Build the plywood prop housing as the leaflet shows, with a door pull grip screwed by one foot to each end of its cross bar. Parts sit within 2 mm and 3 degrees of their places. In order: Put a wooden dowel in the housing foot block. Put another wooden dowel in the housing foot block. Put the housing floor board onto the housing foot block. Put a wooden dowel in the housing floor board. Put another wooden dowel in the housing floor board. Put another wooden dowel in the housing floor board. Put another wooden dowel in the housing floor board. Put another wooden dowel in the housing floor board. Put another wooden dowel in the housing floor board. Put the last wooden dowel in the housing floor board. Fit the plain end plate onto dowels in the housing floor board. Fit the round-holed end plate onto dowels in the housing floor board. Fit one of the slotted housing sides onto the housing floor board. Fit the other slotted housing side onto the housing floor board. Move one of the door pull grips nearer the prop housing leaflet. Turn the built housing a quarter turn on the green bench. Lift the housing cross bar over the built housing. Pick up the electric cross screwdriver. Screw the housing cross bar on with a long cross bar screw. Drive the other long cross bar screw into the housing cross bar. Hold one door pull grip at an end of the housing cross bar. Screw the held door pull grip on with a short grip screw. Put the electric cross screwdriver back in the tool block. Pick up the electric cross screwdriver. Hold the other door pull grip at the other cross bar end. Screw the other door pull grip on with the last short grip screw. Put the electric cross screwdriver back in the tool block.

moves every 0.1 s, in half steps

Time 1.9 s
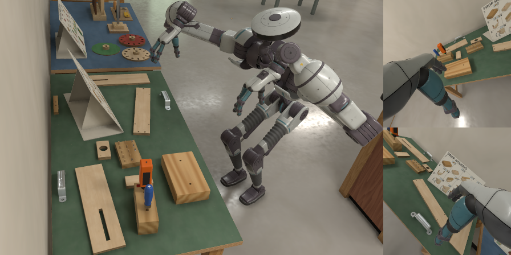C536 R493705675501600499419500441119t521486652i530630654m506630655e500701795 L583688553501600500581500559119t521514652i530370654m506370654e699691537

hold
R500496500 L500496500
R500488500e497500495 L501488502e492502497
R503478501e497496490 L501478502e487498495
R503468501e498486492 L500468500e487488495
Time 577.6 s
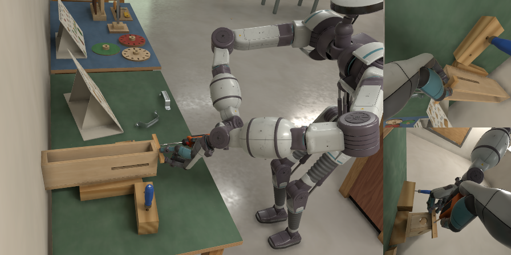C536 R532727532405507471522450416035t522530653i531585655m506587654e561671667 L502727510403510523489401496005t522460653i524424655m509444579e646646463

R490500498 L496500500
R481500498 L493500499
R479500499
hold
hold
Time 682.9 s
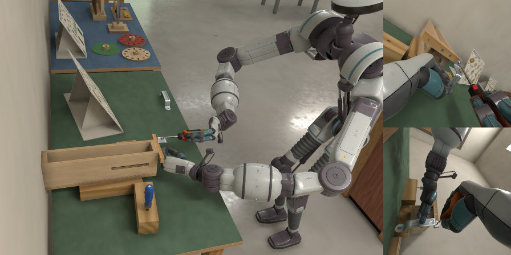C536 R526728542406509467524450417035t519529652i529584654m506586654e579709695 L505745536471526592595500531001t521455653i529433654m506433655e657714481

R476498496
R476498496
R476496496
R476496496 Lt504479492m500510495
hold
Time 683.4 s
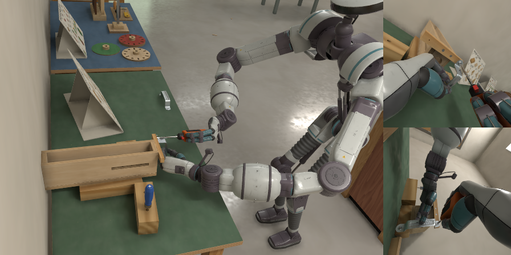C536 R526728542406509467524450417035t518529652i529584654m506587654e579709695 L504745535470526592595500531001t521454653i529432655m506432655e656714482

hold
hold
R477494498 Lm501509496
R477494498496500500500
hold
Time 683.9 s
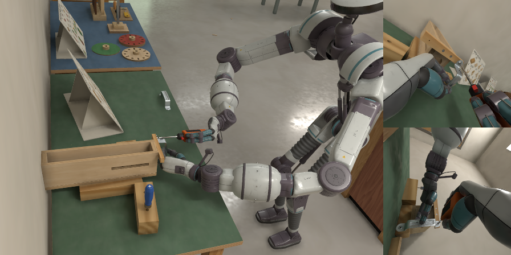C536 R526729542406510467524450417035t516529652i529583654m507587654e579709694 L504745535470526592595500531001t521454653i529432655m505432655e656714482

hold
hold
R477494498
hold
R477494498
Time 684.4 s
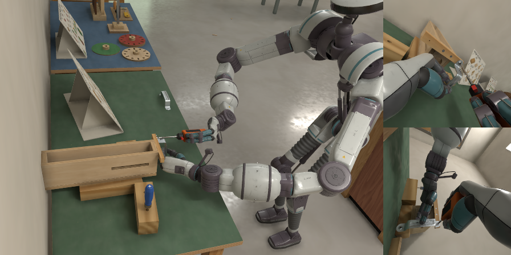C536 R526729542406510467524450417035t514530652i529583654m507588654e579709694 L504745535470526592595500531001t521453652i529431655m505432655e656714482

hold
hold
hold
R476494496
hold
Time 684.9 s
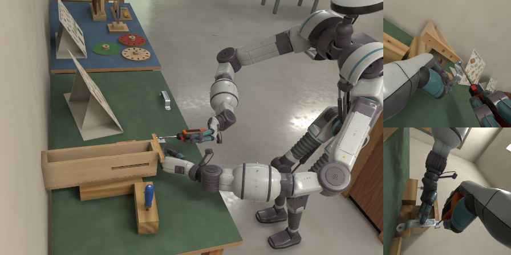C536 R525729541406510467524450417035t513530652i529583654m507589654e579709694 L504745535470526592595500531001t521453652i529431655m505431655e656714482

hold
hold
R498500501500500500500 L500502500500500500500
hold
L500500500
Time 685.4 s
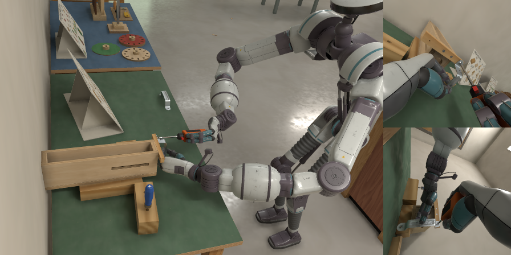C536 R526729542406510467524451416036t515530652i529583654m506588654e579709695 L503745535470526592595500531002t521454653i529432655m505432655e656714482

Rm500486496
hold
R497498499
R504498500
R512498503
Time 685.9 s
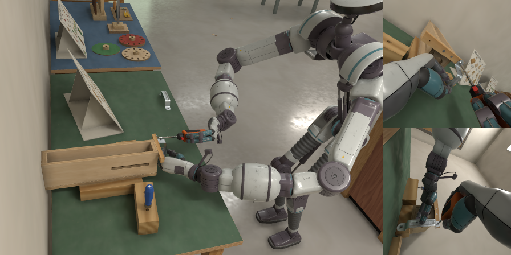C536 R526729542406509467524451417036t516529652i529584654m506588654e579709695 L503745535470526592595500531002t521454653i529432655m505432655e656714482

R528498507t506538488
R538498510e505502515
R539498512e505502515
R532498511e506502513
R520498506t503538487
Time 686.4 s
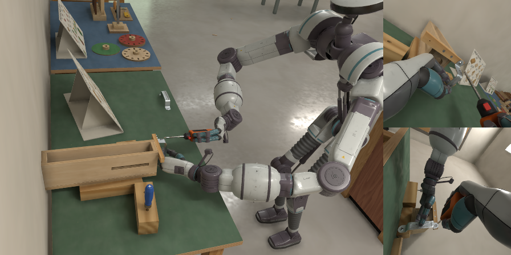C536 R534729544406510467524450417036t517529652i529584654m506587654e581711698 L503745535470526592595500531002t521454653i529432655m505432655e656714482

hold
hold
Lt503480493i500516493
Lt501490497i501508497m501504498
Rt503538487 Lt500501500i500499500m500501500
Lm500499500
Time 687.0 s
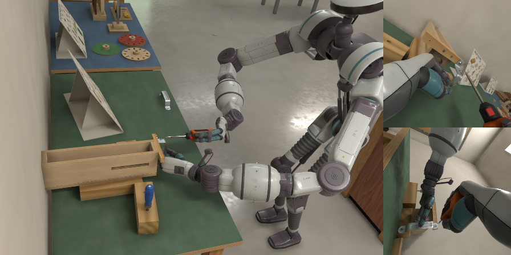C536 R535729544406510467524450417036t516529652i529584654m506587654e581711698 L503745535470526592595500531002t521454653i529432655m505431655e656714482

hold
Lt500501500i500500499m500499500
Rt503537487 Li500499500
Lt500505500i500495500m500495499
Lt501504500i500495500m501494499
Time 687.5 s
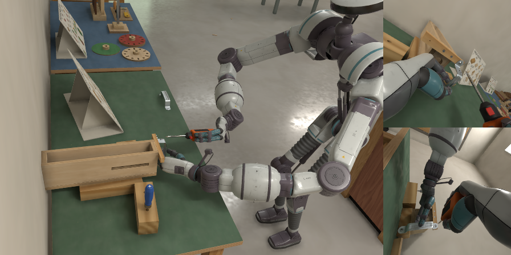C536 R535729544406509467524450417036t515529652i529583654m506588654e581711698 L504745535470526592595500531010t520458653i529427655m505428655e656714482

Lt501503500i501496499m501494498
Rt503537488i501475491 Lt501500500i501499500m501494499
R508498507 L501496488
R525498519 L506496475m501495500
R542496531e511502532 L510496460m501495501
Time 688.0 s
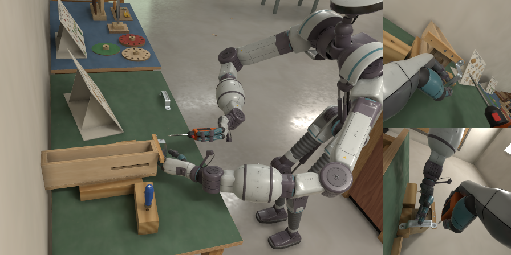C536 R537729546406510467524450417035t514530652i531583654m507588654e582711700 L505746534470526592595499532014t521459653i530424655m506425653e658714481

R550496536e511500537 L515496453
R550496534e513500536 L521498452
R546498531e516502532 L532500456m500497501
R534496526e512502525 L542496467496504502500i500502499
R524496517e508502516 L551486482491508504500i500505499m499502501
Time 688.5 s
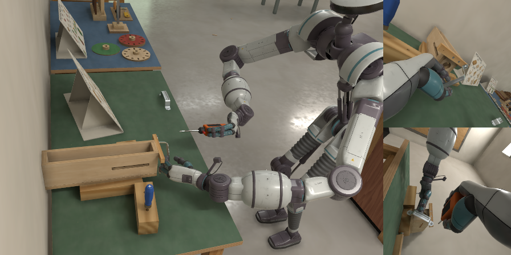C536 R549728555406510467524450417035t514530652i531583654m507588654e585711709 L512745523470527591595501531021t521459653i530417656m507417656e664713477

R514496511e504502509 L546476494484514508500i500509498m499506500
R510496506e502500504 L529462504477520513500i500512497m499508498
L513450509474524515500i500513496m500509497
Rt502537488i498476492m500486496 L505452511471526514500i500507498m501509497
L501452506471524514500i500499501m500502500
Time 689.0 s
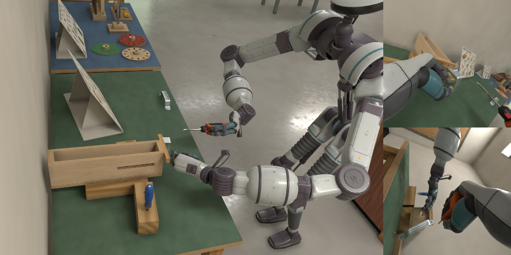C536 R551727556406509467524450417035t513530652i530583654m507588654e586711710 L518736523482544588598517511011t521459653i530429653m506427654e666707472

L499456507471524514500i500496501
L498452505471524514500i500496501m500497501e472460489
L496450506470524517500m500496501e469458491
L495454509470524517500m500495501
L494460512471526514500
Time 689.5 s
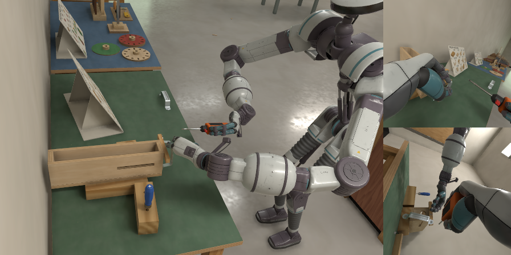C536 R551727556406509467524450417035t512530652i529583655m507589654e586711710 L518725525492564576594529485014t521459653i530425654m506424655e660697469

L491466513470526512500m500499500
L486468513471524514500
L485472514471522514500
L483476515471522514500
L479476517471524514500
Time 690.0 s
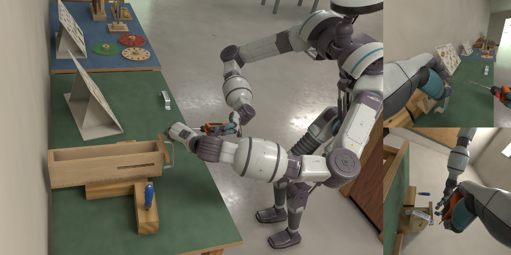C536 R551727556406509467524450417035t512530652i529583655m507589654e586711710 L515719528497581559585533458014t522459653i530425654m506424655e650690471

L479480517471524514500
L479480517470524517500
Rt506537488 L479482517470522517500e460466513
L480482518471522514500
L481484520471522514500
